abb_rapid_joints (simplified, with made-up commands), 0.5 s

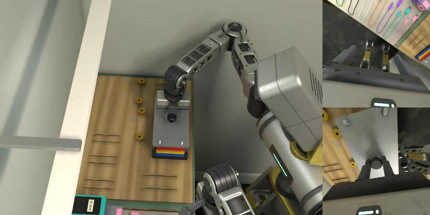R joints 86 100 -86 130 -89 89 -40, 276 -392 922, 0 0 -100, -94 34 0, 31. L joints 109 30 -81 111 -67 101 -95, 347 74 1076, 0 0 -100, 0 -100 0, 110. Torso joints 376. Base. Camera 655 486 2103, -23 -60 -76, -95 31 4
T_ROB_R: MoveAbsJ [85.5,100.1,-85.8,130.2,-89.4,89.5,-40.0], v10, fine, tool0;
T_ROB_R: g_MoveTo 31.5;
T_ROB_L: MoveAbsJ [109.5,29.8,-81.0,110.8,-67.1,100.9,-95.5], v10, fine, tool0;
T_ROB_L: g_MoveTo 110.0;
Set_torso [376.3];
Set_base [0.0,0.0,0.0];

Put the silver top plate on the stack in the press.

T_ROB_R: MoveAbsJ [85.1,100.2,-86.2,130.3,-89.8,88.8,-39.5], v10, fine, tool0;
T_ROB_R: g_MoveTo 42.5;
T_ROB_L: MoveAbsJ [109.5,29.8,-81.0,110.8,-67.1,100.8,-95.5], v10, fine, tool0;
